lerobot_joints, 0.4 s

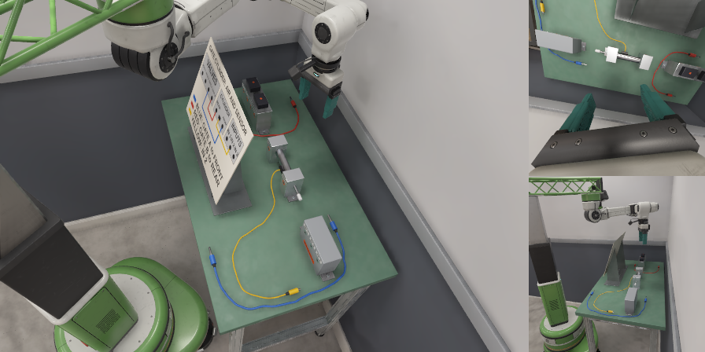R joints -8 92 84 110 -93 -93 -88, 608 -302 370, 0 -2 -100, 24 97 -2, 81. Torso joints 599. Base. Camera -103 -563 1051, 51 28 -81, 57 -82 8
{"j1.pos": -8.5, "j2.pos": 91.8, "j3.pos": 84.5, "j4.pos": 110.2, "j5.pos": -93.3, "j6.pos": -93.3, "j7.pos": -88.0, "grip.pos": 86, "t1.pos": 599.5, "forward.pos": 0.0, "left.pos": 0.0, "turn_left.pos": 0.0}

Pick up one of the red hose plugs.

{"j1.pos": -19.2, "j2.pos": 84.7, "j3.pos": 92.4, "j4.pos": 109.4, "j5.pos": -83.2, "j6.pos": -85.9, "j7.pos": -48.8, "grip.pos": 36, "t1.pos": 601.7, "forward.pos": 0.0, "left.pos": 0.0, "turn_left.pos": 0.0}
